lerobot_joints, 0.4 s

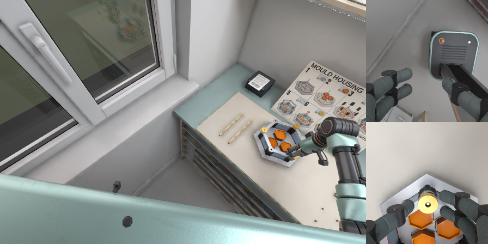R joints 8 30 82 30 -92 -109, 455 -436 108, 0 0 -100, -27 96 0, 33, tips 0 -25 145, 12 24 146, -12 25 147. L joints -55 1 136 1 -81 91, 131 240 107, 0 0 -100, 0 -100 0, 38, tips 0 28 146, 12 -27 147, -12 -27 147. Torso joints 930. Base. Camera 118 9 826, 51 8 -86, 15 -99 0
{"right_j1.pos": 8.4, "right_j2.pos": 30.3, "right_j3.pos": 82.3, "right_j4.pos": 30.2, "right_j5.pos": -91.6, "right_j6.pos": -109.3, "right_grip.pos": 26, "right_thumb_x.pos": 0.0, "right_thumb_y.pos": -25.5, "right_thumb_z.pos": 145.4, "right_index_x.pos": 11.5, "right_index_y.pos": 24.1, "right_index_z.pos": 146.4, "right_middle_x.pos": -11.5, "right_middle_y.pos": 24.6, "right_middle_z.pos": 146.8, "left_j1.pos": -55.2, "left_j2.pos": 1.2, "left_j3.pos": 135.8, "left_j4.pos": 0.6, "left_j5.pos": -80.6, "left_j6.pos": 90.9, "left_grip.pos": 30, "left_thumb_x.pos": 0.0, "left_thumb_y.pos": 28.4, "left_thumb_z.pos": 145.7, "left_index_x.pos": 11.5, "left_index_y.pos": -27.0, "left_index_z.pos": 146.6, "left_middle_x.pos": -11.5, "left_middle_y.pos": -27.0, "left_middle_z.pos": 146.6, "t1.pos": 929.9, "forward.pos": 0.0, "left.pos": 0.0, "turn_left.pos": 0.0}

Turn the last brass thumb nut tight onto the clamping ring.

{"right_j1.pos": 8.5, "right_j2.pos": 29.9, "right_j3.pos": 81.4, "right_j4.pos": 29.9, "right_j5.pos": -90.8, "right_j6.pos": -161.6, "right_grip.pos": 26, "right_thumb_x.pos": 0.0, "right_thumb_y.pos": -26.1, "right_thumb_z.pos": 145.5, "right_index_x.pos": 11.5, "right_index_y.pos": 24.2, "right_index_z.pos": 146.4, "right_middle_x.pos": -11.5, "right_middle_y.pos": 24.4, "right_middle_z.pos": 146.7, "left_j1.pos": -55.2, "left_j2.pos": 1.2, "left_j3.pos": 135.8, "left_j4.pos": 0.6, "left_j5.pos": -80.7, "left_j6.pos": 90.9, "left_grip.pos": 30, "left_thumb_x.pos": 0.0, "left_thumb_y.pos": 28.2, "left_thumb_z.pos": 145.6, "left_index_x.pos": 11.5, "left_index_y.pos": -26.8, "left_index_z.pos": 147.0, "left_middle_x.pos": -11.5, "left_middle_y.pos": -26.8, "left_middle_z.pos": 147.0, "t1.pos": 929.9, "forward.pos": 0.0, "left.pos": 0.0, "turn_left.pos": 0.0}
